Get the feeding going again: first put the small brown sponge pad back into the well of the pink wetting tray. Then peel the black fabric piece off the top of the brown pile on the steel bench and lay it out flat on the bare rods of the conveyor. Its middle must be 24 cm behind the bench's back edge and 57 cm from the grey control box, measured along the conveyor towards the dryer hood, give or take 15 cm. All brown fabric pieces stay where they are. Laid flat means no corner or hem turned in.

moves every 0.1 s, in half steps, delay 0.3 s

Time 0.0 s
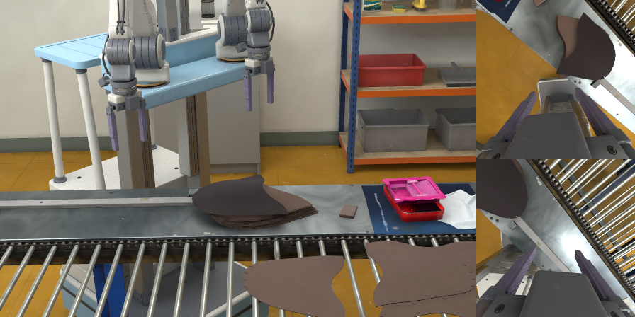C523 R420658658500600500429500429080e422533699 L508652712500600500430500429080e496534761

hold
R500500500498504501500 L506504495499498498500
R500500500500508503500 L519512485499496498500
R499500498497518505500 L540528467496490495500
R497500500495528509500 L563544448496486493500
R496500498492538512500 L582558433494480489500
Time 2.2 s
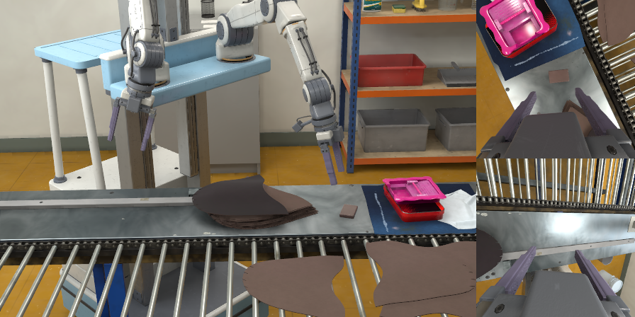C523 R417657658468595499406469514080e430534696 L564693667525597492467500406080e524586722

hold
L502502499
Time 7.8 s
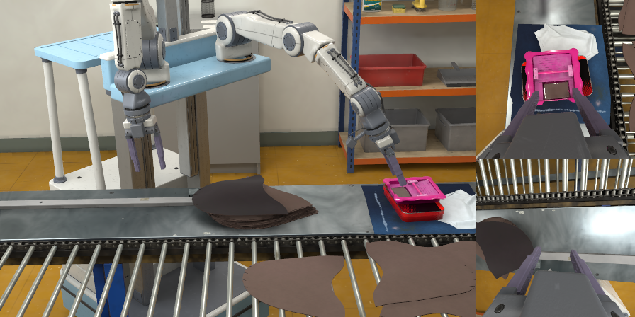C523 R433679661518598499402518509055e423545678 L602688674542591499508495400068e537595727

R548560502496490454495 L463454533
R548560502496490451500 L477474519
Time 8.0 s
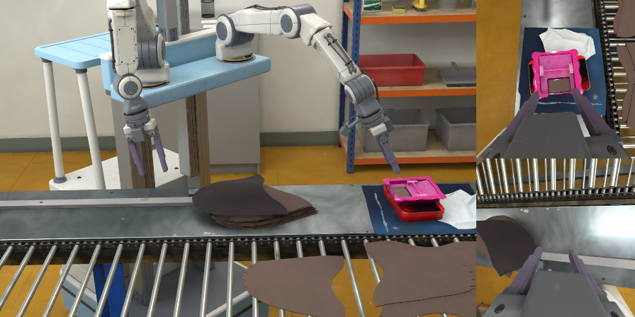C523 R436683661527596500404527507051e420549673 L597681678542591499508495400068e535584729

R548560505496490451496 L486486511
R546558506496490451500
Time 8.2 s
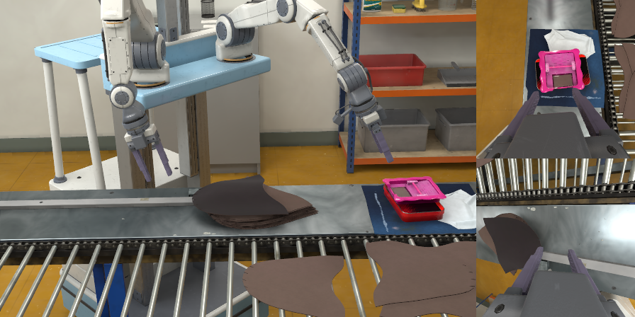C523 R439686661536593500407536505046e416555666 L595677680542591499508495400068e533577731

R545554507497490456500 L497496503
R538544508499492464500
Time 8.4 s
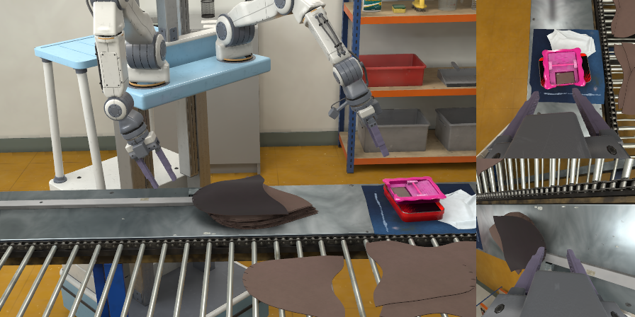C523 R443691662548588501412548502042e412564660 L593675682542591499508495400068e532574732

R526530507500494474500
R517518504500496484500
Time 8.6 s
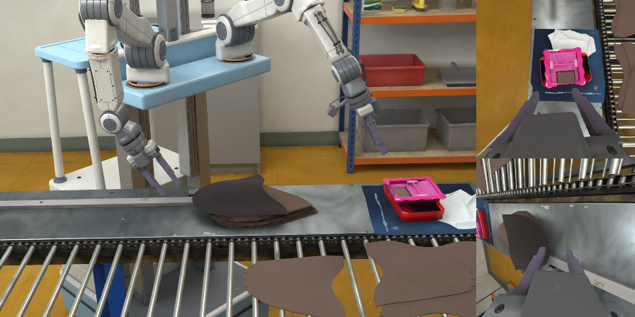C523 R447696662559581502419559500042e407573656 L592675682541591499508495400068e532574732

R507510502500498490497
R506504501499500496497
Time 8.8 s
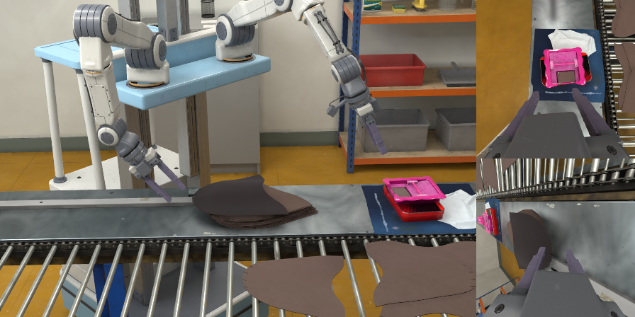C523 R450699663566575503425566498042e405580653 L592675682541591499508496400068e532574732

R501502502500500497500
hold
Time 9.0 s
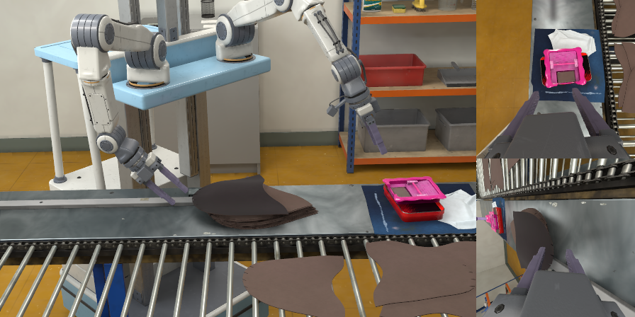C523 R451701663569572504428570497041e404582652 L592674682541591499508496400068e532574732

hold
hold
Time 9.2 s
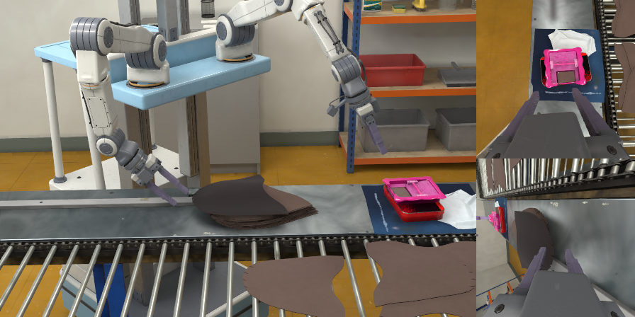C523 R451701663570571503429571497039e404583652 L592674682541591499508496400068e532574732

hold
hold
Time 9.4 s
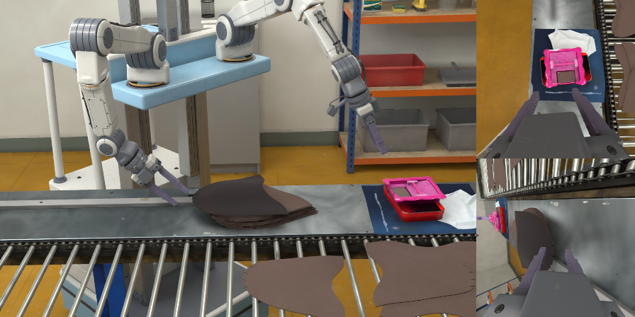C523 R451701663571571504429571497039e404583652 L592675682541591499508496400068e532574732

hold
R507510502
R517520504
R530532509
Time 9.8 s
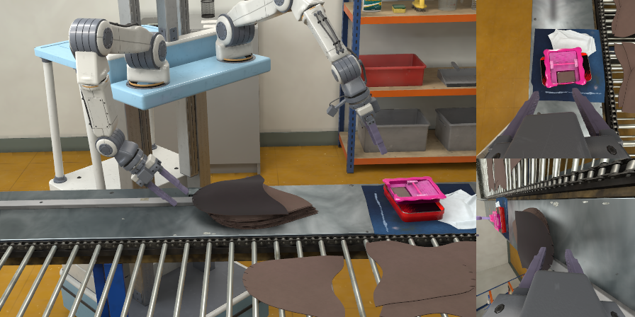C523 R451701663571571504430571497039e404583652 L592675682541591499508496400068e532574732

R543538511498500501500
R553530511
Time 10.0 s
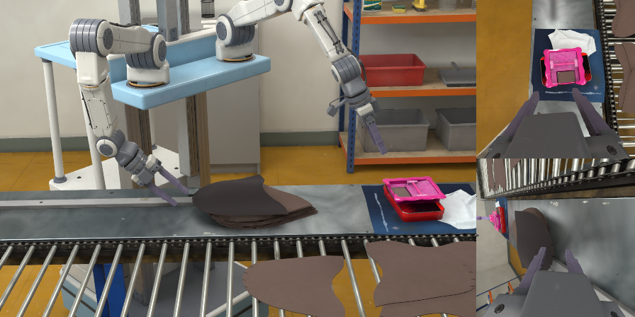C523 R452702663571571504430571497039e405584652 L592675682541591499508496400068e532574732

R559520509
R551508505
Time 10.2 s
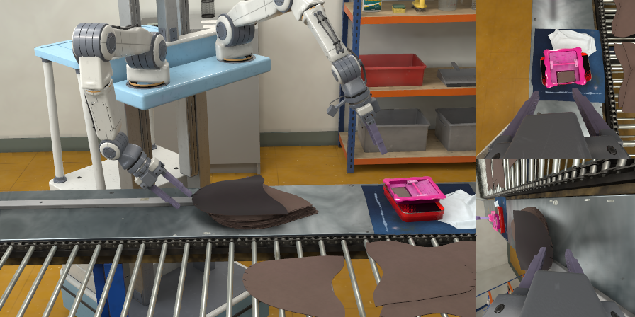C523 R455705664571571504429571497039e407588650 L592675682541591499508496400068e532574732

R539504504
hold
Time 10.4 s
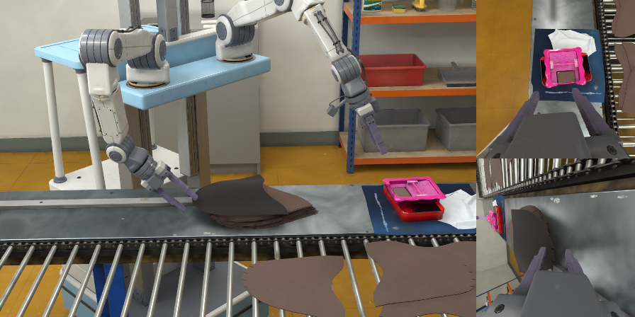C523 R461707665570571503429570496039e413590648 L592675682541591499508496400068e532574732

R511500501
hold
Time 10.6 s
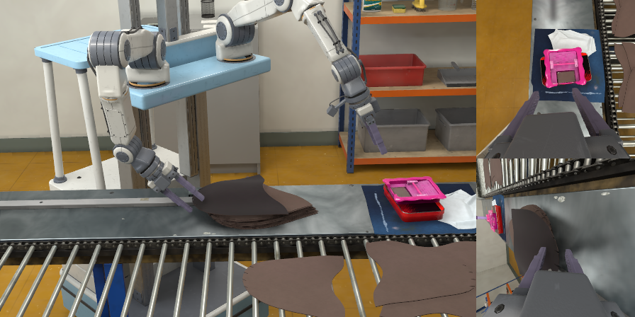C523 R464708665570571503429570496039e417590648 L592675682541591499508496400068e532574732

R503498500500500500461
hold
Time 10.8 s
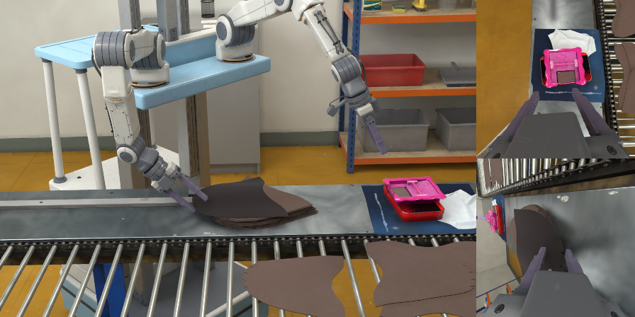C523 R464708665570571503429570496039e418591647 L592675682541591499508496400068e532574732

hold
R500500500
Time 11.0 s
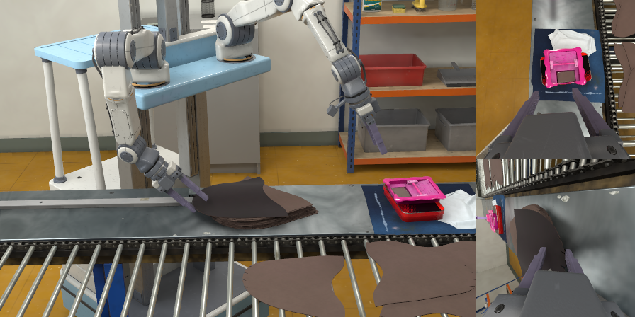C523 R465708665570571503429570496024e419591647 L592675682541591499508496400068e532574732

R500498500
R500486500
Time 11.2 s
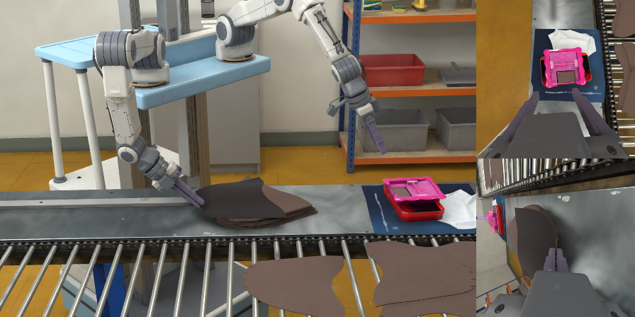C523 R465707665570571503429570496002e419590647 L592675682541591499508496400068e532574732

R503468500
R506442501
R511416501
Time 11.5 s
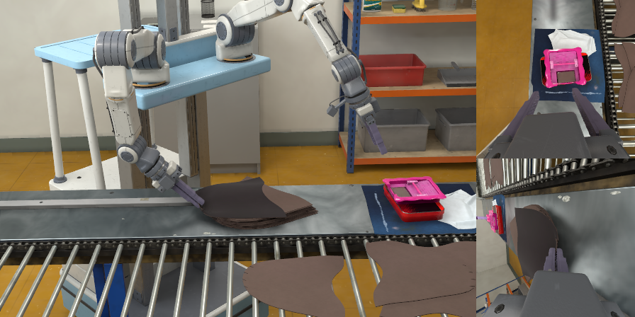C523 R465707665570571503429570496002e419590648 L592675682541591499508496400068e532574732

R513400503
R513394503
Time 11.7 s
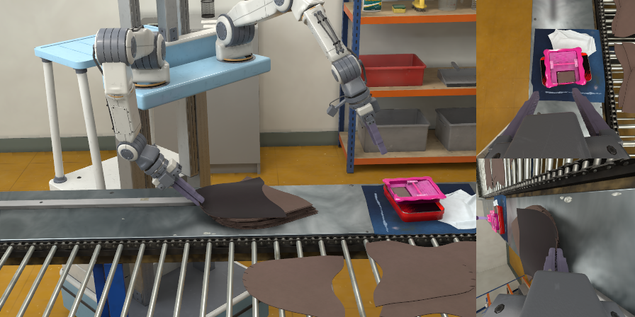C523 R465703665570571503429570496002e419586649 L592675682541591499508496400068e532574732

R510412502
R508434501
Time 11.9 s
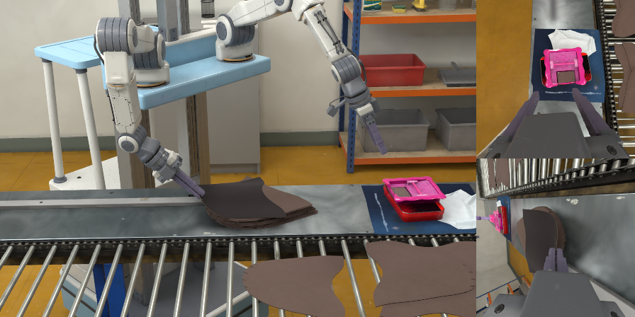C523 R466696665570571503429570496002e421578652 L592675682541591499508496400068e532574732

R506458501
R503476500
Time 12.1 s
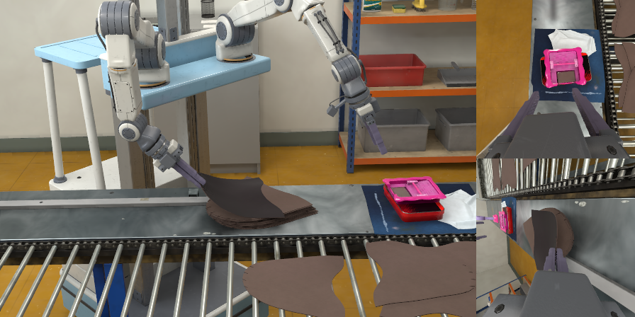C523 R467687665570571503429570496002e422569656 L592675682541591499508496400068e532574732

hold
R500494500
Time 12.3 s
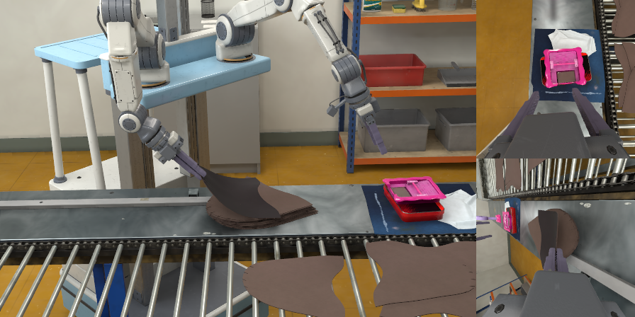C523 R467684665570571503429570496002e423565658 L592675682541591499508496400068e532574732

hold
hold
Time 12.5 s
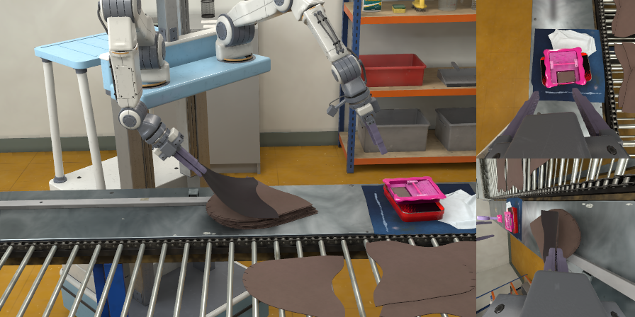C523 R468683665570571503429570496002e423564659 L592675682541591499508496400068e532574732

hold
R502486493502502499500
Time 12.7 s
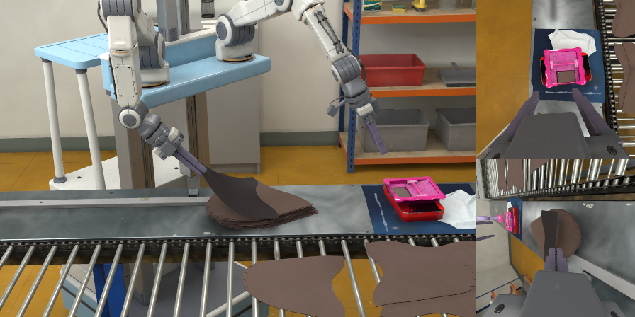C523 R468682665570571503429570496002e423564659 L592675682541591499508496400068e532574732

R506468482500506497500
R510436466500512497500
R516406450500518497500
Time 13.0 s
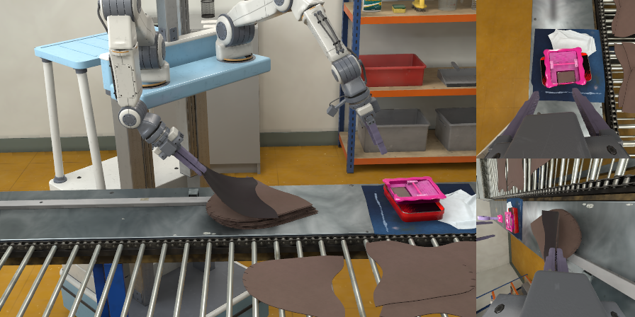C523 R468682665570571503429570497002e423564660 L592675682541591499508496400068e532574732

R520386439500522497500
R523378430499526496500
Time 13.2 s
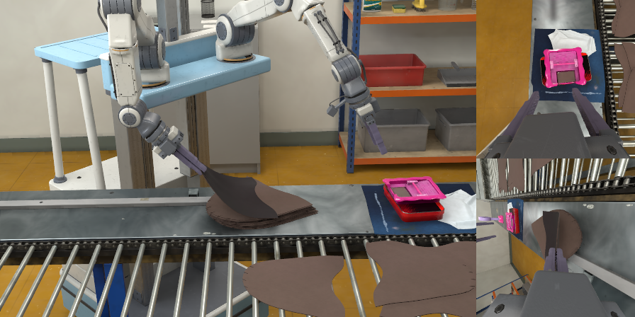C523 R468680664571571502430571498002e423560662 L592675682541591499508496400068e532574732

R526380419499528496500
R529388406501528494500
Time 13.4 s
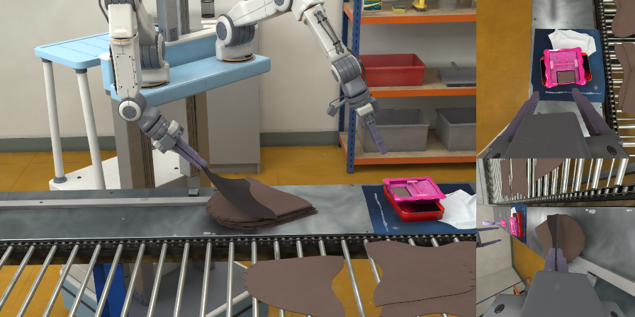C523 R470670658571570498430571502002e424552669 L592675682541591499508496400068e532574732

R534406390499532493500
R538424376499536493500
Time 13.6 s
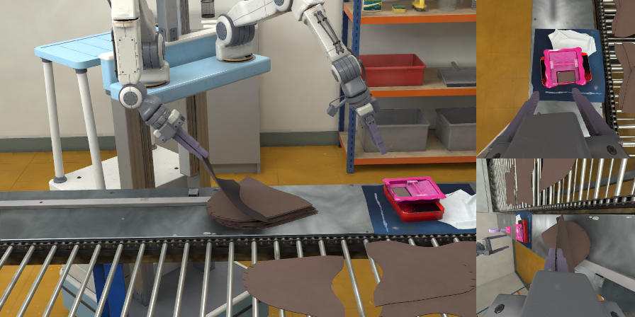C523 R471663654571570494431572506002e425545677 L592675682541591499508496400068e532574732

R543448364498538494500
R545468357498540494500
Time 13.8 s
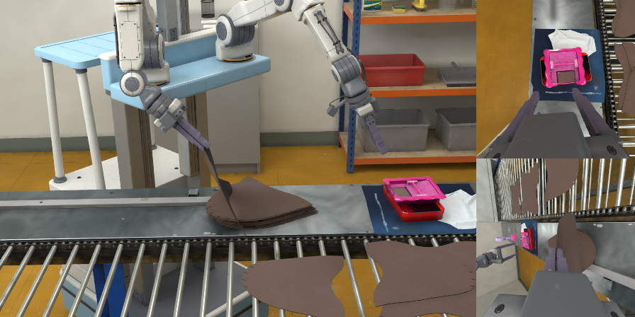C523 R474652644572569487433573512002e427541682 L592675682541591499508496400068e532574732

R547486353498538494500
R546496351496538493500
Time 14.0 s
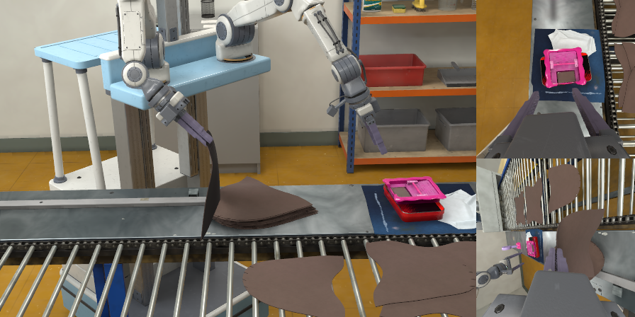C523 R476649637571568481435574517002e428541683 L592675682541591499508496400068e532574732

R545502349495538494500
R545506349496538495500
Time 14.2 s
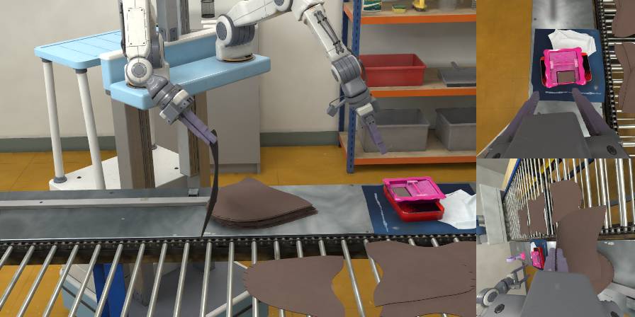C523 R480646625570567474438574524002e431543681 L592675682541591499508496400068e532574732

R545506349496538495500
R542508352496538495500
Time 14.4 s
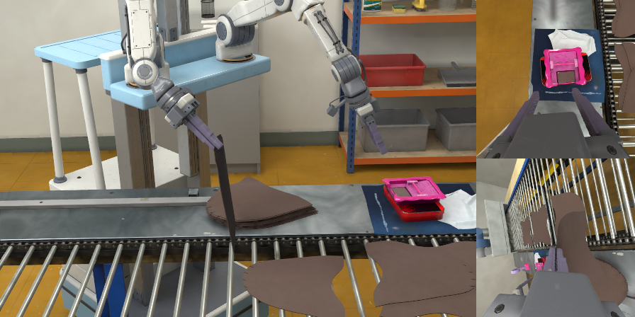C523 R484646614568565466442576529002e433546677 L592674682541591499508496400068e532574732

R525514358496538495500
R500522371497534497500
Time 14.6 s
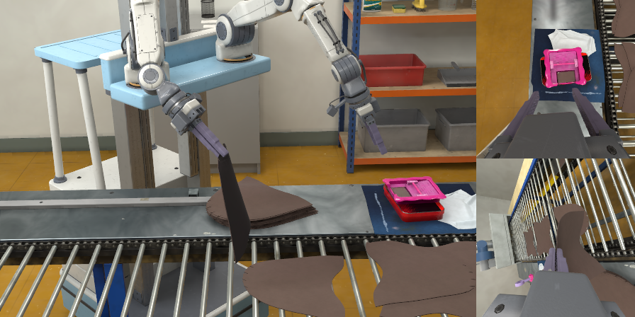C523 R488646599564564457447577535002e436550673 L592675682541591499508496400068e532574732

R455536407
R414550446501510502500
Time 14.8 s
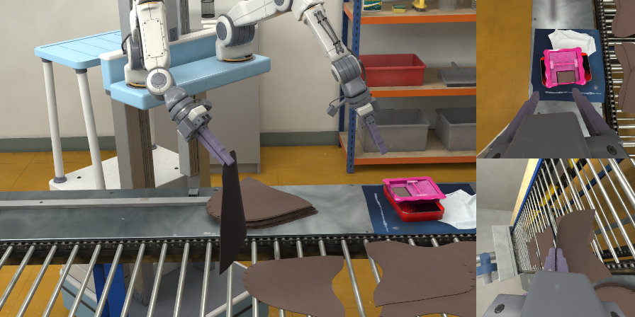C523 R490647590561563452450578538002e439554669 L592675682541591499508496400068e532574732

R384564481504502502500
R375574502505498503500
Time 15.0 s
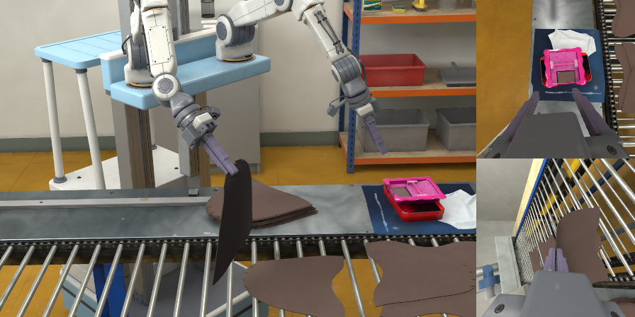C523 R491648580557562447454578542002e440559665 L592675682541591499508496400068e532574732

R378586512505496503500
R385594514504494505500
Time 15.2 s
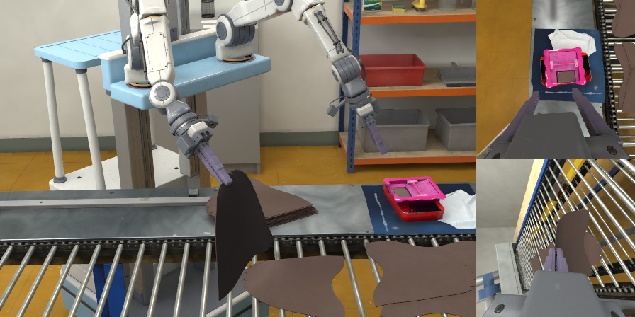C523 R483652576556562445455578544002e436562662 L592675682541591499508496400068e532574732

R388602515504494505500
R391604515504494505500
